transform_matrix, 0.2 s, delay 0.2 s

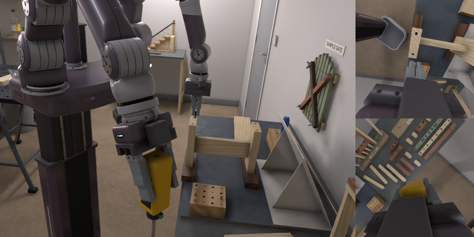R 586 -320 1248, 39 -6 -92, -15 -99 0, 46. L 307 261 1131, 1 -1 -100, 88 48 0, 6. Base. Camera 848 -664 1572, -51 76 -41, 81 58 6
right matrix: 0.909 -0.150 0.390 0.586 -0.139 -0.989 -0.056 -0.320 0.394 -0.003 -0.919 1.248; gripper: 0.046
left matrix: -0.479 0.878 0.007 0.307 0.878 0.479 -0.007 0.261 -0.010 0.003 -1.000 1.131; gripper: 0.006
base: 0.000 0.000 0.000

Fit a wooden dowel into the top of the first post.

right matrix: 0.910 -0.150 0.388 0.587 -0.139 -0.989 -0.057 -0.319 0.392 -0.002 -0.920 1.249; gripper: 0.036
left matrix: -0.486 0.874 0.002 0.299 0.874 0.486 -0.006 0.269 -0.006 -0.001 -1.000 1.129; gripper: 0.000
